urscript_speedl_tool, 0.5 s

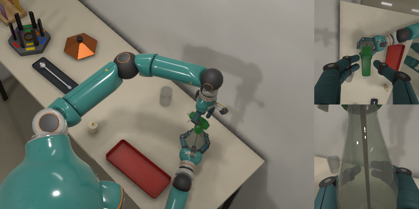R 241 1509 861, 30 0 95, 95 1 -30, 21, tips 0 -21 140, 12 17 139, -12 17 139. L 230 1325 819, 0 100 0, -64 0 -76, 31, tips 0 24 146, 12 -24 147, -12 -24 147. Base. Camera 1607, 4 84 55, 100 -5 0

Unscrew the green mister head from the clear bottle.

speedl(in_tool([-0.006, 0.000, 0.000, 0.00, 0.00, 0.00]), a=5) # right
rq_move(242) # right
set_thumb([0.000, 0.000, 0.000]) # right
set_index([0.000, 0.000, 0.000]) # right
set_middle([0.000, 0.000, 0.000]) # right
speedl(in_tool([-0.001, 0.002, 0.034, 0.00, 0.00, -0.04]), a=5) # left
rq_move(242) # left
set_thumb([0.000, -0.014, 0.000]) # left
set_index([0.000, 0.006, -0.002]) # left
set_middle([0.000, 0.008, 0.000]) # left
set_base([0.000, 0.000, 0.000])
